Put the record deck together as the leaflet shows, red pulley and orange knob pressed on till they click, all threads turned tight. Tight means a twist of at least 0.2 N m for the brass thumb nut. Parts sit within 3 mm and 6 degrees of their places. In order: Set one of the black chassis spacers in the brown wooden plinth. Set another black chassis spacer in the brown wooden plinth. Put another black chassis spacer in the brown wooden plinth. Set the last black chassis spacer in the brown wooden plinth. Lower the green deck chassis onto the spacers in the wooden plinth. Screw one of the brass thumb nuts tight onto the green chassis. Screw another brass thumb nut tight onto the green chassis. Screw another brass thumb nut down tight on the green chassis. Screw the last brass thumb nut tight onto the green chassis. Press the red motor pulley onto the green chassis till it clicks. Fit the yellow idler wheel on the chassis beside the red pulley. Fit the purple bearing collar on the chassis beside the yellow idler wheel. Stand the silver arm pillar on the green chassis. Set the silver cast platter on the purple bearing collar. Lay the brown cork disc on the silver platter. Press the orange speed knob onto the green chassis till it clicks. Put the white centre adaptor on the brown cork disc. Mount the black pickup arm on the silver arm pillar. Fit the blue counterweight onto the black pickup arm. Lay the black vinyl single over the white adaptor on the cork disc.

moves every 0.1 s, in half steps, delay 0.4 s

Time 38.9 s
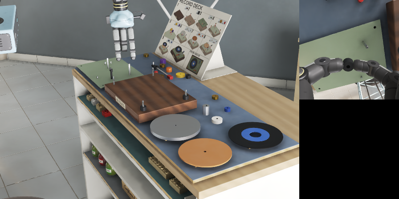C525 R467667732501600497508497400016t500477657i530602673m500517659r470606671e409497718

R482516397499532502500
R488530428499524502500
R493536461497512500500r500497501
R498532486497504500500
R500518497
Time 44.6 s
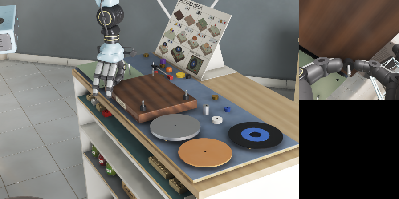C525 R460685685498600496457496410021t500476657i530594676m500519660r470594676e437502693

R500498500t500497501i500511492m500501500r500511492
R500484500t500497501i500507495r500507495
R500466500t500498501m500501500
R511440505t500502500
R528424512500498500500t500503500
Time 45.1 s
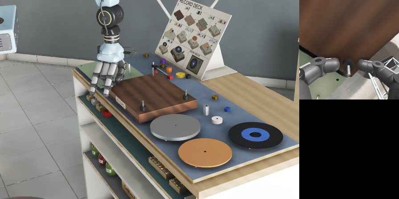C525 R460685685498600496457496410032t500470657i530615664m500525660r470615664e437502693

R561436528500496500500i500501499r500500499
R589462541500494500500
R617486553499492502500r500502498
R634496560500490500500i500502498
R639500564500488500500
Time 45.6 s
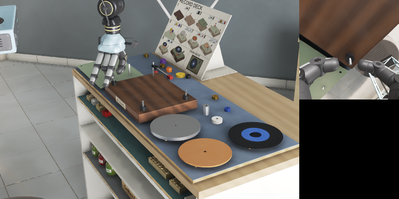C525 R462674686499600497457496410033t500470658i530623658m500526660r470624658e427494697

R640500562501488498500
R641502563501488498500
R640504562501490498500i500503497
R635522559501490498500
R624544553502490497500
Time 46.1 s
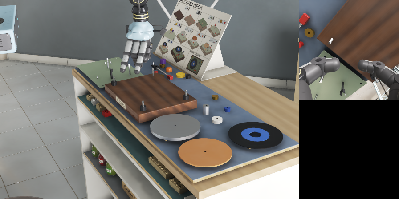C525 R492669700498600496464496407032t500471658i530623659m500526660r470622659e427504709

R596568544502492497500
R567580530502496497500
R536568515502498497500
R517548504
R503524500
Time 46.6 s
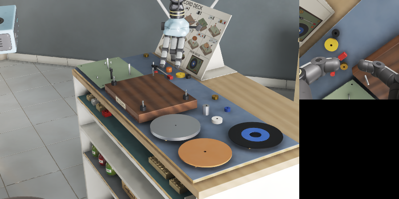C525 R526673716497600495474495404032t500471658i530623659m500526660r470623659e441527714

hold
hold
hold
hold
R500504500
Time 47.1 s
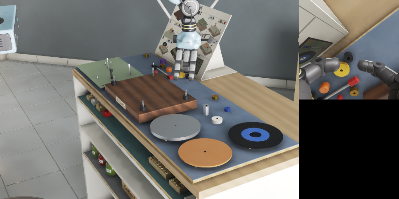C525 R536688720498600496476496403032t500471658i530622659m500526660r470623659e448543714

R500512500
R498522499
R498530499
R498526499
R500518500t500502500i500502498m500498500r500502498
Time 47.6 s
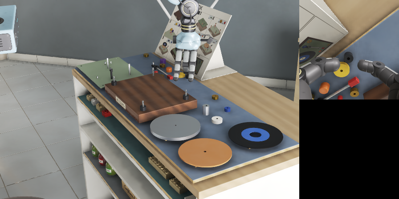C525 R535688720499600496476496403032t500471658i530622659m500526660r470623659e448543714

R501510498t500505500m500495500
hold
R498504499t500504500m500495500
Rt500503500m500495500
R500500500t500503500m500495500
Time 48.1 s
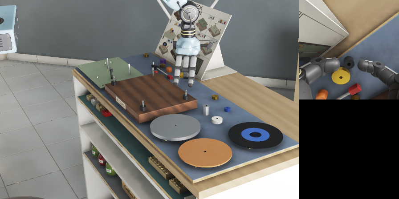C525 R535694720499600496476496403032t500471658i530622659m500526660r470623659e450547714

R501496498t500504499m500495500
R501482498t500500499m500498499r500502498
R498460499500496500500t500502497i500499500m500495496r500499501
R490426497500488500500t500504497i500495504m500492495r500495504
R479402492500474500500i500493506r500492506
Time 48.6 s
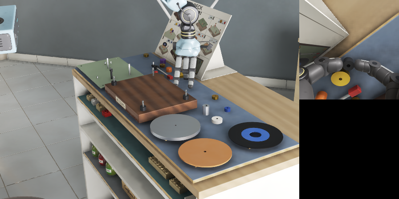C525 R535695720499600496476496403020t500476659i530621660m500519660r470622660e450547714

R459400486499452502500t500505498i500494504m500492497r500492506
R443414480499432502500i500496503r500492506
R431446476499416502500i500496503r500492505
R425474474499410502500i500494503r500494504
R422496472499406502500i500497502r500496502
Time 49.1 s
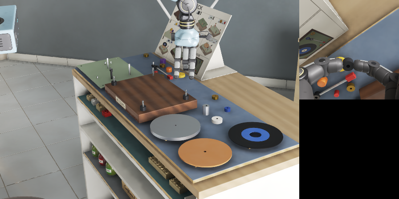C525 R533681719500600497485497401017t500477657i530614666m500517659r470616664e446535713

R422500472499402502500i500498501r500495503
R424500473499404502500t500505498i500496502
R428500474499410502500i500497502r500496502
R442508478499428502500i500496502
R457516484500448503500
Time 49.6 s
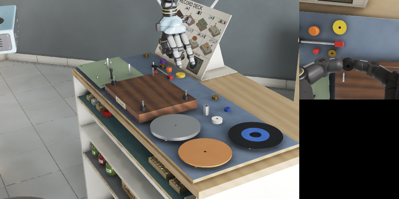C525 R516669713503600497555496417017t500477657i530606671m500517659r470606671e439511702

R476524493500472503500i500498501r500497501
R492528497499488502500i500498501
R498522499i500498501r500497501
Rr500496501
hold
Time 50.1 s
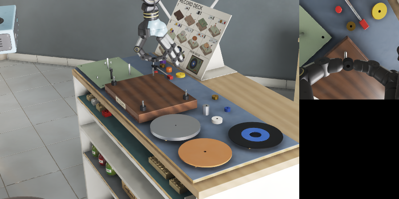C525 R500670707504600499597496474017t500477657i530602674m500517659r470601674e439502689

R498498499i500498501
hold
R501502498
R501504496
R501504496
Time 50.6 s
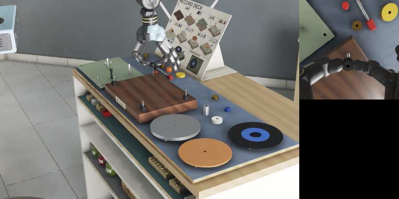C525 R499675706503600499598497480017t500477657i530600675m500517659r470594676e441504689

R500504497
R501506498
R500510500
R500510500
R500510500
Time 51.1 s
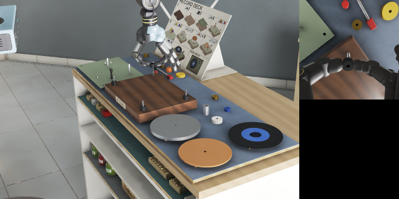C525 R499675706503600499598497480017t500477657i530598675m500517659r470594676e442504689

R500512500
R500512500
R498512499
R498512499
R498512499
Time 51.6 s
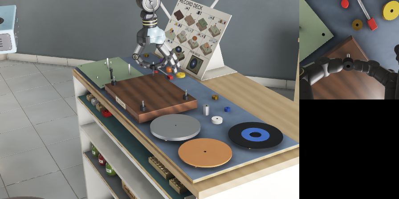C525 R499677706503600499598497480017t500477657i530598675m500517659r470594676e443506689

R500512500
R500510500
R498510499
R498512499
R498512499
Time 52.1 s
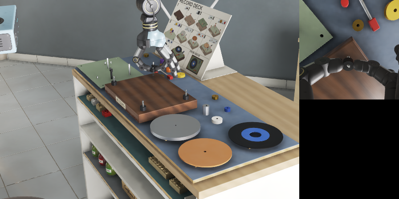C525 R499681706503600499598497479017t500477657i530598675m500517659r470594676e444508690

R500512500
R500512500
R498512499
R498510499
R500500500
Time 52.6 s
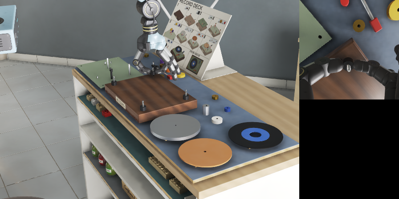C525 R499684706503600499598497479017t500477657i530598675m500517659r470594676e446510690

hold
R500500500
hold
hold
hold
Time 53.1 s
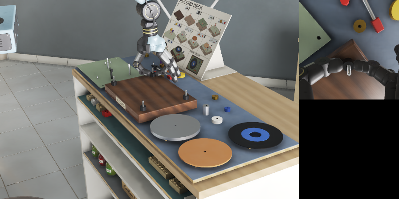C525 R499685706503600499598497479016t500477657i530598675m500517659r470594676e447512690

Rt500504499m500493497
Rt500502500m500497499
Rt500499500m500500501
Rm500501500
hold
Rt500499499m500501499
Rt500497500i500502499m500502500r500502499
Rt500495500m500505500
Rt500494500
Rm500502500
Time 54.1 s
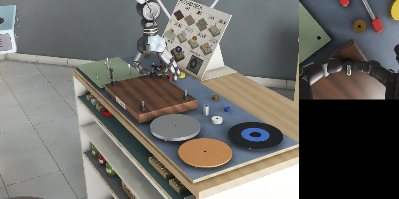C525 R499685706503600499598497479019t500476657i530598675m500519660r470594676e447512691

Rt500496500
Rt500500501
R498498499
R498492499
R500482500t500502500i500502499r500502499
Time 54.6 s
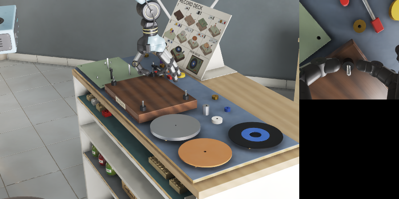C525 R499685706503600499598497479029t500471657i530600675m500523660r470596675e447512690

R500466500t500502500i500513492m500501500r500513493
R500450500t500502500i500518488m500502500r500522488
R500454500i500518487r500520488
R500466500i500512490r500514490
R500484500i500508494r500506495
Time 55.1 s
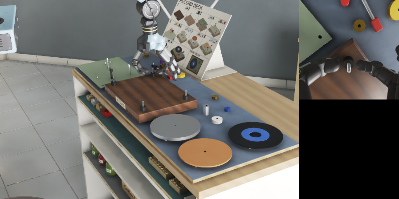C525 R499683706503600499598497479029t500471657i530601674m500523660r470597675e446510690

hold
Rr500505496
Ri500501499r500503497
hold
Rr500503497
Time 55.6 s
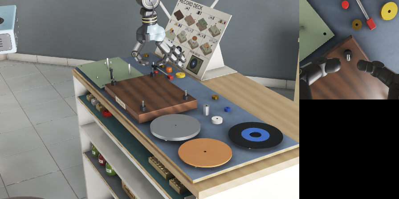C525 R499674706503600499598497480029t500473658i530623658m500525660r470620661e441504689

Rr500504496e507498497
Re512494501
Rr500505496e517492504
R500502500e517492507
Rr500503497e518492505
Re520492507
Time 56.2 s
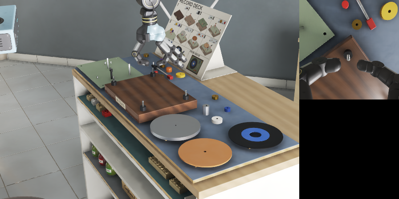C525 R498674706503600499598497480029t500473658i530625657m500525660r470621660e442504688

Re520490507
R500500500e520490507
Re517490504
Rr500499501e514492505
R500498500e509492504
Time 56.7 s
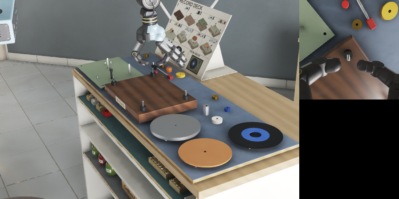C525 R499674706503600499598497479029t500473658i530625657m500525660r470625656e446501690

Re508494503
R500498500
hold
hold
hold
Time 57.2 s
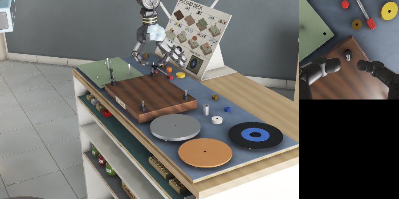C525 R499674706503600499598497479029t500473658i530625657m500525660r470625657e450499691

hold
R500496500t500499500m500502500
R500494500t500495500m500505500
R500488500t500492500m500508500
R498482499502502501500t500489504m500510504
R496478502503504500500t500488509m500511509
R490478503504506498500t500489513m500511513
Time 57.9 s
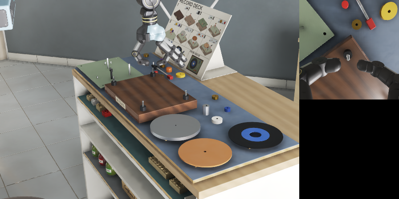C525 R499674706503600499598497479030t500473657i530625657m500525660r470624657e450498691

R487482505506510499500t500490514m500511513
R483486507507512497500t500490510m500510509
R479494509511516495500t500490505m500510504
R472498512512520494500t500490501m500510501
R469498512513524495500t500489499m500511500
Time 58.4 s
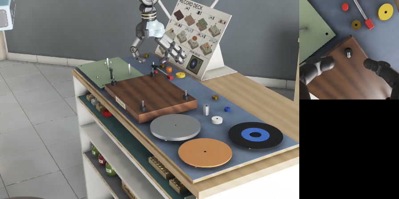C525 R498670706504600501597497477060t500458666i530625657m500541669r470624657e449495690

R464500516515526493500t500488499m500511500
R458500517517530490500t500488500m500511500
R452500520518532488500t500488500m500511500
R451500521518534486500t500488500m500511500
R449502523519534484500t500487500m500511500
